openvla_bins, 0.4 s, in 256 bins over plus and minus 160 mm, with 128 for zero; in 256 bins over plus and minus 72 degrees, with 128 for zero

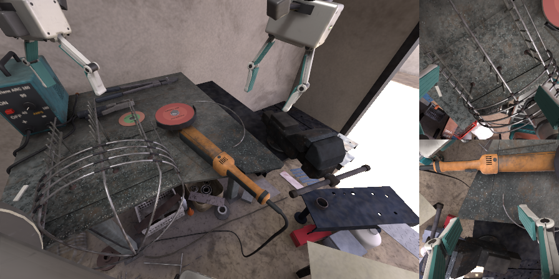R 140 -108 398, -15 69 71, -76 -54 37, 92. L -337 -125 417, 0 72 69, 97 18 -19, 144. Camera 445, 0 -72 -69

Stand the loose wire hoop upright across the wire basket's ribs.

141 115 178 120 152 183 97 128 128 128 128 128 128 255
